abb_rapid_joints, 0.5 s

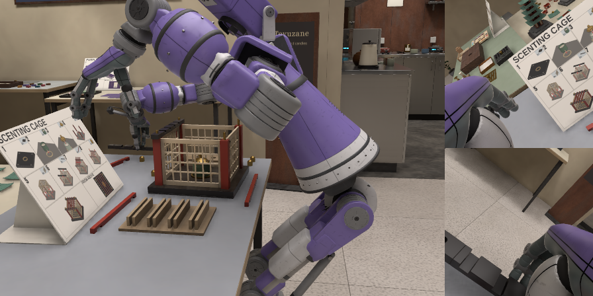R joints 97 37 -71 71 38 -105 115, 604 -340 50, 0 0 -100, 3 -100 0, 21, tips 15 29 124, 23 66 125, 6 65 125, -10 41 61. L joints -31 77 101 119 93 -90 15, 368 440 325, 0 0 -100, -100 0 0, 96, tips 15 12 123, 21 -106 124, 4 -106 125, -13 -107 122. Torso joints 361. Base. Camera -21 1302 481, 17 -95 -25, -99 -17 -2
T_ROB_R: MoveAbsJ [97.4,37.3,-70.6,70.9,37.7,-105.1,115.3], vmax, fine, tool0;
T_ROB_R: g_MoveTo 21.3;
T_ROB_R: Set_thumb [15.1,28.8,123.9];
T_ROB_R: Set_index [23.5,65.5,124.9];
T_ROB_R: Set_middle [6.2,64.7,125.3];
T_ROB_R: Set_ring [-9.6,40.6,61.1];
T_ROB_L: MoveAbsJ [-31.4,76.5,100.5,118.6,92.5,-89.9,15.3], vmax, fine, tool0;
T_ROB_L: g_MoveTo 96.0;
T_ROB_L: Set_thumb [15.0,12.0,123.1];
T_ROB_L: Set_index [21.1,-105.7,124.2];
T_ROB_L: Set_middle [4.0,-106.2,125.3];
T_ROB_L: Set_ring [-12.6,-106.9,121.5];
Set_torso [361.3];
Set_base [0.0,0.0,0.0];

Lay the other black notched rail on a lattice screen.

T_ROB_R: MoveAbsJ [99.8,45.3,-71.0,96.8,40.5,-109.9,108.5], vmax, fine, tool0;
T_ROB_R: g_MoveTo 6.3;
T_ROB_R: Set_thumb [15.1,32.4,123.1];
T_ROB_R: Set_index [23.2,64.2,124.4];
T_ROB_R: Set_middle [6.1,62.6,124.5];
T_ROB_R: Set_ring [-9.6,40.6,61.0];
T_ROB_L: MoveAbsJ [-31.5,76.4,100.4,118.7,92.4,-89.7,15.3], vmax, fine, tool0;
Set_torso [362.5];
